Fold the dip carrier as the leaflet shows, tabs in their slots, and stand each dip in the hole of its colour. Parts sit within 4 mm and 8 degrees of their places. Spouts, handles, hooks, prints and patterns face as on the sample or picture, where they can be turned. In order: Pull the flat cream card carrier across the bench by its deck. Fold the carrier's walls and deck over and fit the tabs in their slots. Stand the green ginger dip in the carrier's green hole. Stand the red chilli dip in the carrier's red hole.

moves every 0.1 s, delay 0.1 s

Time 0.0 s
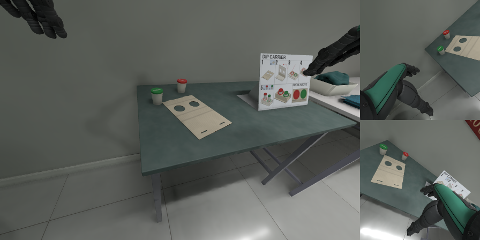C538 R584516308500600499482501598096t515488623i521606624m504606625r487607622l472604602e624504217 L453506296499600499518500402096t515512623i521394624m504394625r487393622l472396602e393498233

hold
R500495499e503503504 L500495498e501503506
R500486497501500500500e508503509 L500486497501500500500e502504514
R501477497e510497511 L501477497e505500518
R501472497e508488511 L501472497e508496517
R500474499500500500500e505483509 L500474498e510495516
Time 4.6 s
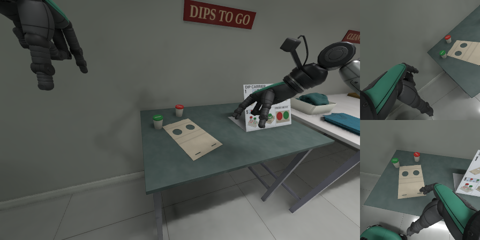C532 R556549331457582463485533593096t515488623i524605624m506606625r490540566l478539559e620545261 L451515307500600500519500402072t515512623i516395624m506456575r490460566l479461560e396520253

R427514501488495496500e463497544
R429511497490495492500e460489541
R434508492493496489500e460482536
R440507490496497487500e460478531
R449506490498499485500e461475525
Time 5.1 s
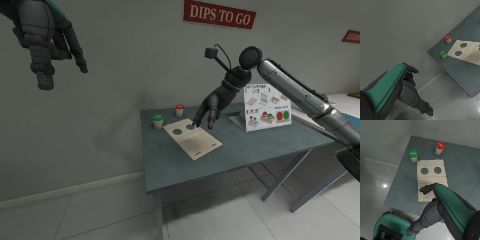C532 R521555330470578445483552584096t515488623i524605624m506606625r490540566l478539559e601542284 L451515307500600500519500402072t515512623i516395624m506456575r490460566l479461560e396520253

R457505490500500484500e463473519
R466504491502501485500e466472514
R474504493504501486500e472476509
R481503495504502488500e476479506
R487502497504502491500e483484503
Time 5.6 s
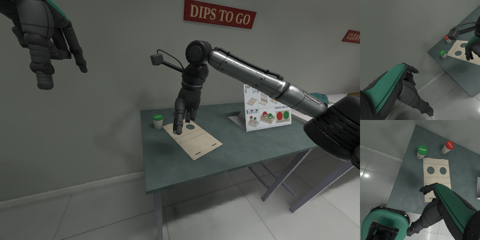C532 R503558326492584447498553585096t515488623i524605624m506606625r490540566l478539559e583529293 L451515307500600500519500402072t515512623i516395624m506456575r490460566l479461560e396520253

R492501498503501494500e489488501
hold
R499499499501500499500
hold
hold
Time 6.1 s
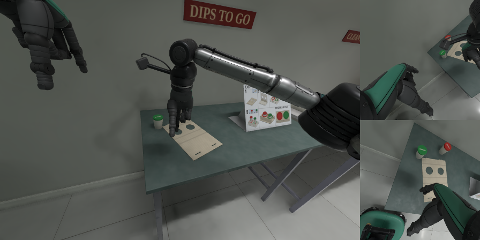C532 R500559325498587450504550587096t515488623i524605624m506606625r490540566l478539559e577523294 L451515307500600500519500402072t515512623i516395624m506456575r490460566l479461560e396520253

hold
B501497501
B504489505
B508477510
R503501502499500500500 B511466514
B514457518
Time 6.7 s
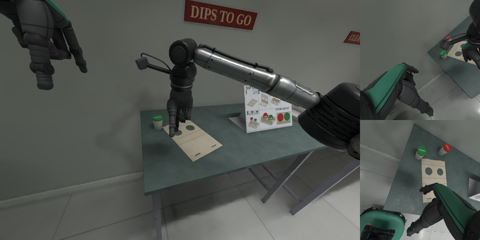C532 R500559325498587451504549587096t515488623i524605624m506606625r490540566l478539559e578523295 L451515307500600500519500402072t515512623i516395624m506456575r490460566l479461560e397520253

B517450522
B520443525
B522439527
B523436528
B524434528
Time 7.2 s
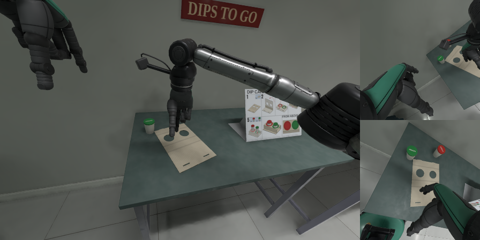C532 R500559325498587450504550586096t515488623i524605624m506606625r490540566l478539559e577523294 L451515307500600500519500402072t515512623i516395624m506456575r490460566l479461560e396520253

B523434528
B522438527
B520443525
B518449522
B515456519
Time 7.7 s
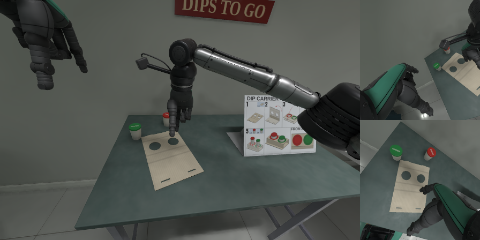C532 R500559325498586450504550586096t515488623i524605624m506606625r490540566l478539559e576523294 L451515307499600500519500402072t515512623i516395624m506456575r490460566l479461560e395520253

B512465515
B509475511
B505485506
hold
hold
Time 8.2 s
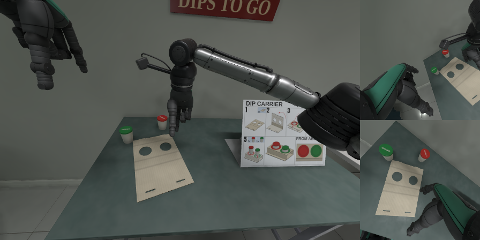C532 R500559325498586450504550586096t515488623i524605624m506606625r490540566l478539559e576523294 L451515307499600500519500402072t515512623i516395624m506456575r490460566l479461560e395520252

hold
hold
hold
R496505510t500502501i500495501m500498500 L502507503500504500500t500498501i500502501e495501495
R490509520500499500500t500507501i500489501m500492500 L502515506500509500500t500493501i500507501e490504490
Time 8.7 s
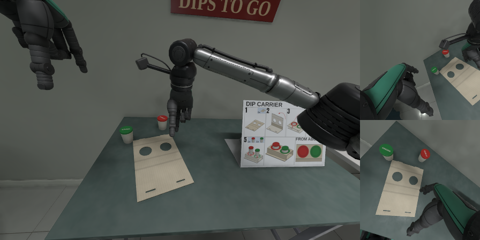C532 R500559325498586450504550586096t515488623i524605624m506606625r490540566l478539559e577523294 L451515307500600500519500402072t515512623i516395624m506456575r490460566l479461560e396520253

R483515532t500511501i500486501m500488500 L502524510500514500500t500488501i500511501e488504487
R479518540501499500500t500512501i500488500m500488500 L504528513500517500500t500486501i500512501e488508488
R479524543501499500500t500513500i500489500m500488500 L505533514500519500500i499513492
R480524541501498500500t500512500i500489500m500488500 L505533515501519500500i500513487
R484528531t500512500i500489500m500488500 L505534514501519499500t500499497i501512483
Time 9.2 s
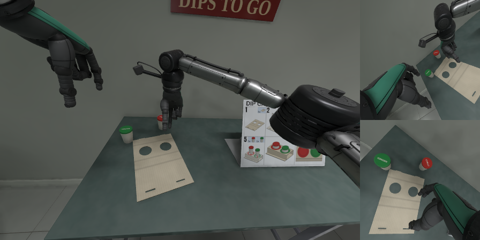C532 R492567342499586450502550586073t515502625i524588626m506592625r490540566l478539559e562526297 L453527312499600499494499400049t515497626i515410624m506456574r490460566l479461560e391524248

R489530521t500512500i500490500m500488500 L505533513500520499500t500496494i501510489
R495530510t500510500i500495500m500495500 L505533513500520500500t500490486i500503495
R499525504t500503500i500497500m500495500 L505533515501519500500t500489484i500503499
R500515501t500502500m500497500 L506534515500519500500t500490487i500502500
Rt500502500i500497500 L506534514500519500500t500498500i501504499l500500499
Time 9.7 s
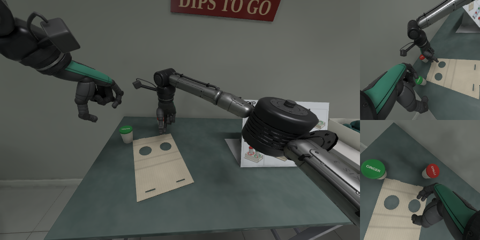C532 R487581352500586450501550586044t515517624i524576626m506578625r490540566l478539559e551533298 L456545320499600500460500409031t516486613i516424608m506456574r490460566l479461560e389535247

Rt500510499i499494499m500495499r500501498l501501498 L505534514500519500500t500495502i502509497m500500498r500499498l500500498
Rt500502500i500499500m500499500r500501500l501500500 L505533514501519500500t500498498i500501500m499500500r500499500l500500499
Rt500499500i500502500l500500501 L505533514501520499500t500500496i499498501m499500500
L505534514500520500500t500502496m500500501r500500501
L505534514500519500500t501499499i500499500
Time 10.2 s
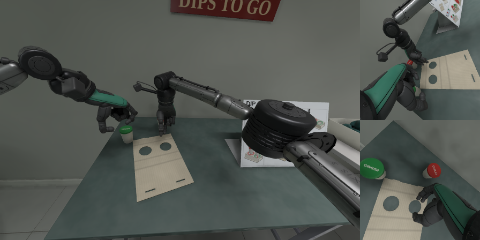C532 R487583352500587450501550587037t515521624i524573625m506574625r490540565l479539559e551534298 L458562327500600500430500428023t516481608i517428607m506456574r490459565l478461559e391544250

L506534514500519500500i500499500
L505535514501519500500
L505536513501518500500
L504537510500515500500
L503537508500511500500
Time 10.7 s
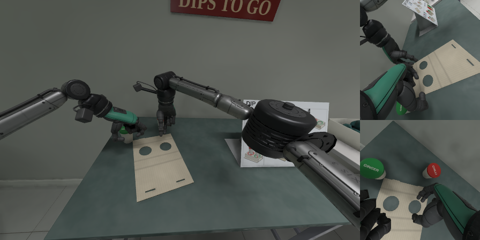C532 R487583352500587450501550587040t515519624i524575625m506574625r490541566l478539560e551534298 L461581335500600500410500456024t517480607i516426608m506456574r490460566l478461559e398553256

L501533504501506500500
L500527501
R500499499 L500515499
L500505499
hold
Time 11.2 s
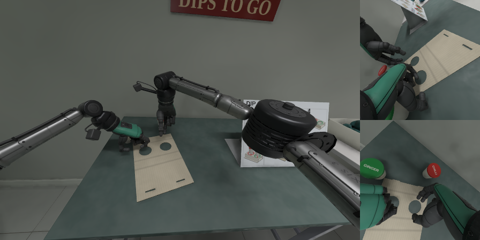C532 R487582352500587450501550587040t515519624i524575625m506574625r490541566l478539560e551534298 L462596337500600500406500465023t517480607i516426608m506456574r490460566l478461559e402559257

hold
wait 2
Le499496500
hold
hold
L499499500
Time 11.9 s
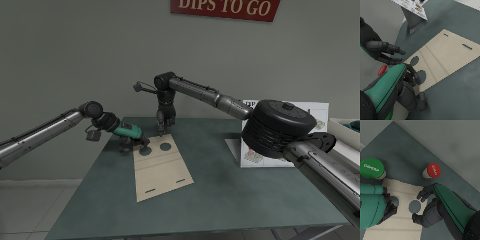C532 R487583352500587450501550587040t515519624i524575625m506574625r490541566l478539560e551534298 L462596337500600500406500465023t517480607i516426608m506456574r490460566l478461559e401559257

hold
hold
L500501500
L500504500
L501506501
L501506501
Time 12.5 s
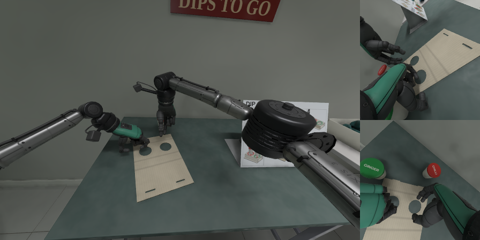C532 R487583352500587450501550587040t515519624i524575625m506574625r490541566l478539560e551534298 L462597337500600500406500465023t517480607i516426608m506456574r490460566l478461559e401559257

L500505501
L500505500
L500506499
L501506499
L500506500
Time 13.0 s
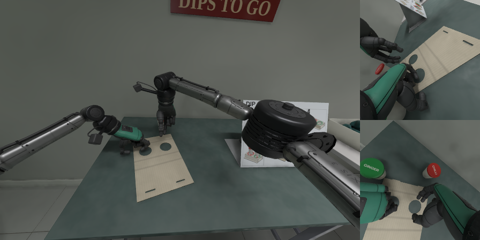C532 R487583352500587450501550587040t515519624i524575625m506574625r490541566l478539560e551534298 L462600337500600500406500465023t517480607i516426608m506456574r490460566l478461559e402560257

L500505500
L500505500
L500505499
L500499500
L500499499
